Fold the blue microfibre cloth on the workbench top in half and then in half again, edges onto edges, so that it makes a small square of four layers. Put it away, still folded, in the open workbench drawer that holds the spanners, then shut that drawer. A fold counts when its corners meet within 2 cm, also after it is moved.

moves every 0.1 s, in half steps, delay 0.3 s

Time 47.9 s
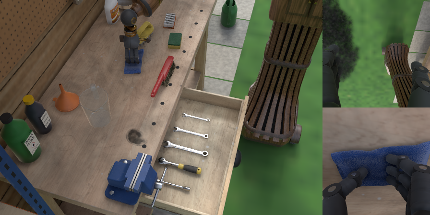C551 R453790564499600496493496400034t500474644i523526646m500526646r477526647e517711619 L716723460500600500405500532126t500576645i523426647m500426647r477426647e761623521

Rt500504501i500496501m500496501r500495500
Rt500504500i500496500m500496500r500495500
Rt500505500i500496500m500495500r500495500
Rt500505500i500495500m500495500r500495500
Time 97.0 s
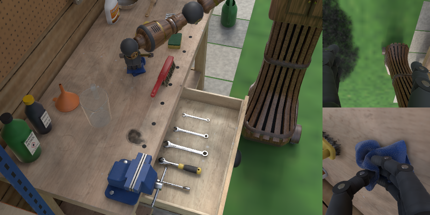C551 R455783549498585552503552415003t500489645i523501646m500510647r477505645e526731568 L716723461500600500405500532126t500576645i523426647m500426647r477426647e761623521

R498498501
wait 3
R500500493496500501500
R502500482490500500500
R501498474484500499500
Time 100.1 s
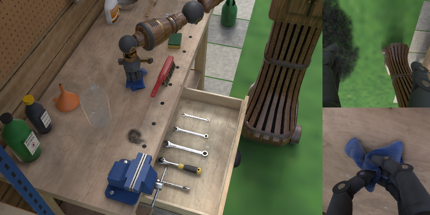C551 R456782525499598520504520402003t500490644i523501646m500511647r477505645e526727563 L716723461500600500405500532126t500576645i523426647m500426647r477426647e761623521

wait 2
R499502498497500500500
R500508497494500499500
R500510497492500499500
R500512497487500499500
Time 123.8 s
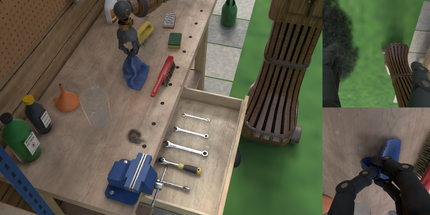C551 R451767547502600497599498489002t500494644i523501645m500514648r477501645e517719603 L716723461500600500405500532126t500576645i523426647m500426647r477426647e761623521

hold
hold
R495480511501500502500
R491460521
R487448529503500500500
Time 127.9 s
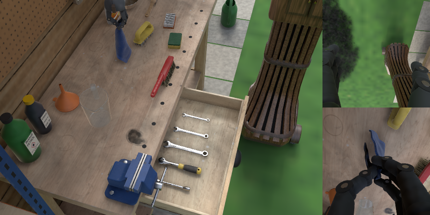C551 R440744571501600500600499505002t500494644i523501645m500514648r477501645e514703610 L716723461500600500405500532126t500576645i523426647m500426647r477426647e761623521

R521534460
R520532459
R518534460
R519536462
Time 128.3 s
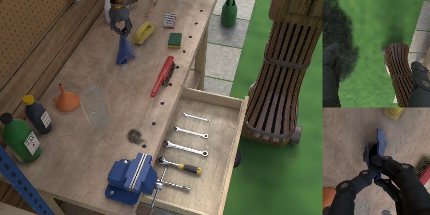C551 R444751563500600500600500506002t500494644i523501645m500514648r477501645e514706611 L716723461500600500405500532126t500576645i523426647m500426647r477426647e761623521

R521536460
R519536462
R519536464
R519534464
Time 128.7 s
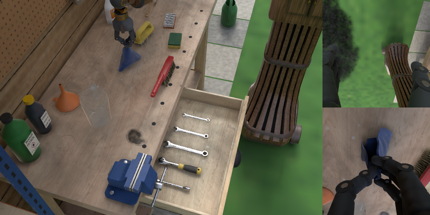C551 R448758555500600500600500506002t500494644i523501645m500514648r477501645e515714606 L716723461500600500405500532126t500576645i523426647m500426647r477426647e761623521

R515528469
R512522476
R508512487
hold
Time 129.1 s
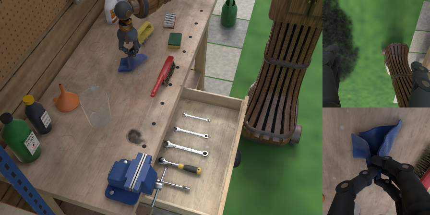C551 R452767546500600500600500506002t500494644i523501645m500514648r477501645e517721601 L716723461500600500405500532126t500576645i523426647m500426647r477426647e761623521

hold
hold
R503504493500506500500
R506510488500514500500
R508514484500516500500
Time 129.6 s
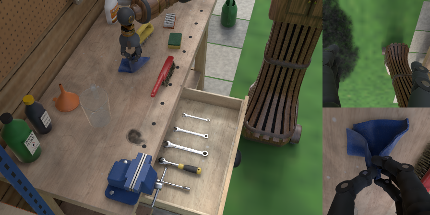C551 R454770543500600500600500506002t500494644i523501645m500514648r477501645e518724599 L716723461500600500405500532126t500576645i523426647m500426647r477426647e761623521

R508514484500516500500
R508512484500516500500
R508512484500516500500
R507512485500516500500
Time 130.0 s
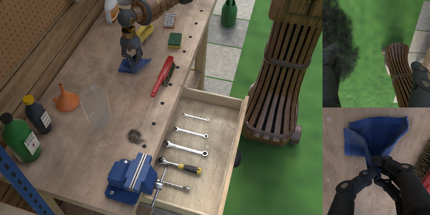C551 R455772541500600500600500498002t500494644i523501645m500514648r477501645e519725597 L716723461500600500405500532126t500576645i523426647m500426647r477426647e761623521

R507512485500518500500
R508514484500518500500
R509514486500516500500
R509512486500516500500
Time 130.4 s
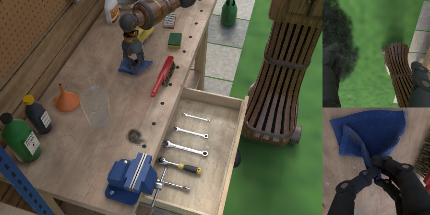C551 R456775537500600500599500487002t500494644i523501645m500514648r477501645e520728594 L716723461500600500405500532126t500576645i523426647m500426647r477426647e761623521

R507512485500516500500
R507512485500516500500
R507512485500516500500
R508512487500514500500
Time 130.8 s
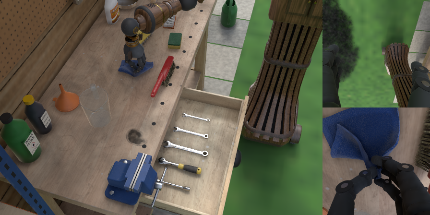C551 R458778534500600500596500473002t500494644i523501645m500514648r477501645e521730591 L716723461500600500405500532126t500576645i523426647m500426647r477426647e761623521

R508510487500514500500
R508510487500516500500
R508512487500516500500
R507512485500514500500
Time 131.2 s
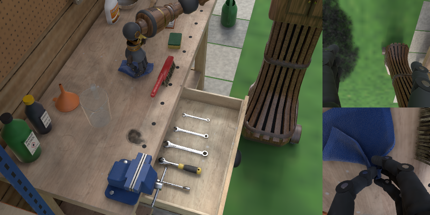C551 R460781531500600500592500462002t500494644i523501645m500514648r477501645e522732588 L716723461500600500405500532126t500576645i523426647m500426647r477426647e761623521

R507510485500514500500
R507510485500516500500
R506510488500516500500
R507510490500512500500
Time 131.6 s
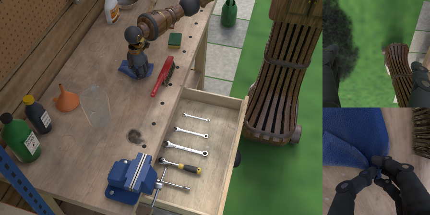C551 R461784528500600500587500452002t500494644i523501645m500514648r477501645e523734586 L716723461500600500405500532126t500576645i523426647m500426647r477426647e761623521

R506508491500510500500
R504504495
hold
R500500500
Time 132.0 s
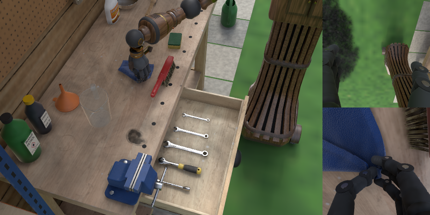C551 R463786525500600500582500442002t500494644i523501645m500514648r477501645e525736583 L716723461500600500405500532126t500576645i523426647m500426647r477426647e761623521

hold
Rt500505498
R500500500500502500500t500499499i500506501m500497498r500506501
Rt500489500i500516501m500505498r500516501
Rt500481500i500521501m500510498r500521501
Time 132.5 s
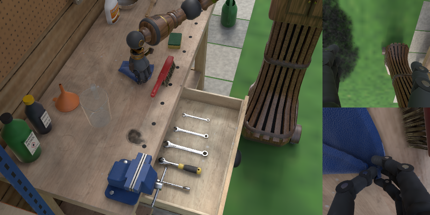C551 R463787524500600500580500440002t500494644i523501645m500514648r477501645e525736582 L716723461500600500405500532126t500576645i523426647m500426647r477426647e761623521

Rt500481501i500518501m500511499r500518501
Rm500508500
Rt500494500i500506500m500503500r500506500
hold
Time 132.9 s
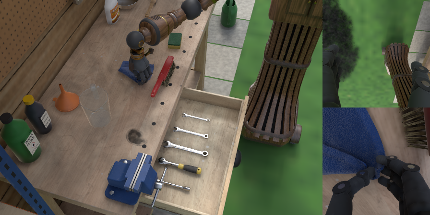C551 R463787524500600500580500440013t500487644i523512646m500517646r477513646e525736582 L716723461500600500405500532126t500576645i523426647m500426647r477426647e761623521

hold
R500500500
R502502499
R504502499
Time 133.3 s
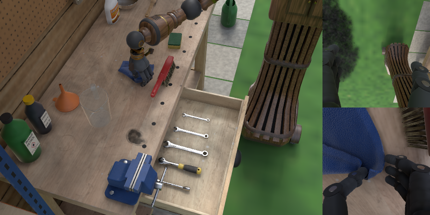C551 R463787524500600500580500440032t500475645i523524646m500524646r477524646e525736582 L716723461500600500405500532126t500576645i523426647m500426647r477426647e761623521

R504502499
R503500498
R503500498
R503498498
R503496498
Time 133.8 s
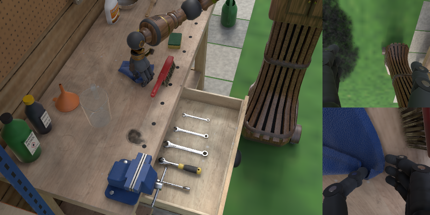C551 R463787524500600500580500440032t500475645i523524646m500524646r477524646e525736582 L716723461500600500405500532126t500576645i523426647m500426647r477426647e761623521

R502484499
R501474502
R498464504
R493460507
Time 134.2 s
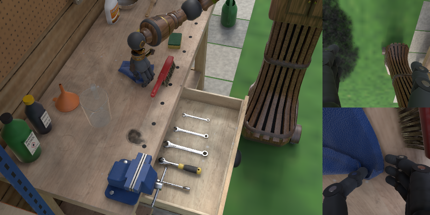C551 R464787523500600500580500440032t500475645i523524646m500524646r477524646e526737582 L716723461500600500405500532126t500576645i523426647m500426647r477426647e761623521

R480466517
R469478529
R463486537
R463490537
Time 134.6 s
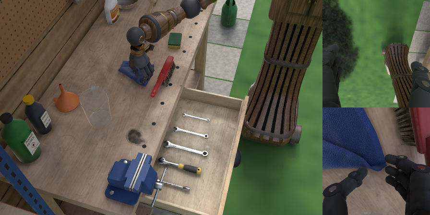C551 R464780524500600500580500440032t500475645i523524646m500524646r477524646e524734583 L716723461500600500405500532126t500576645i523426647m500426647r477426647e761623521

R468492531
R476494522
R487498512
hold
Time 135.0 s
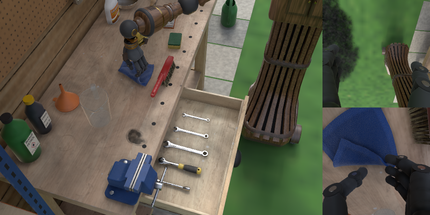C551 R456777531500600500580500439032t500475645i523524646m500524646r477524646e521730585 L716723461500600500405500532126t500576645i523426647m500426647r477426647e761623521

hold
hold
R490506517495502506500t500505500i500495500m500496500r500495500
R479514532488506511500
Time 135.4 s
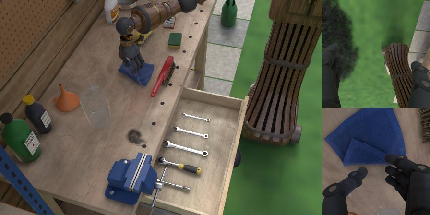C551 R453776534500600500580500440032t500475645i523524646m500524646r477524646e520728585 L716723461500600500405500532126t500576645i523426647m500426647r477426647e761623521

R473520542485508511500m500496500
R471520546484508512500t500504500i500495500m500496500r500495500
R474518539484508512500i500499500m500499500r500499500
R480518527487506509500t500512496i500494498m500494498r500494498 L502500499
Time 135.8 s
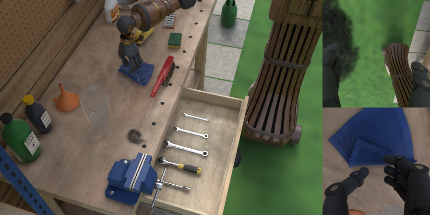C551 R451778536496600496578501438027t500477645i523521646m500522646r477522646e520728592 L716723460500600500405500532126t500576645i523426647m500426647r477426647e761623521

R490522510492504506500t500503500i500499500m500499500r500499500
R494528499t500511495i500493498m500494498r500493498
R494528495497500502500t500496502i500501501m500500501r500501501
R491522491
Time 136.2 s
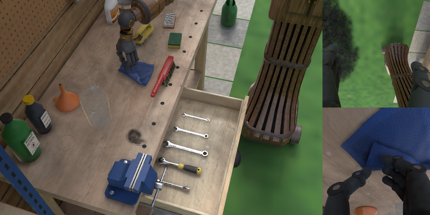C551 R445783545487598485575500434016t500484644i523517646m500517646r477517646e519723607 L716723461500600500405500532126t500576645i523426647m500426647r477426647e761623521

R487512489498500504500
R483504480496500505500
R480498475
R480498472497500502500
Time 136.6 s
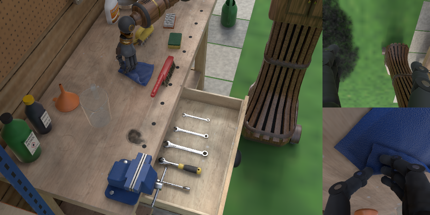C551 R443788543486598484575500433013t500485644i523515646m500516646r477515646e520726605 L716723460500600500405500532126t500576645i523426647m500426647r477426647e761623521

R478498474495500504500
R480500480
R489500488500500503500 L501498502
hold
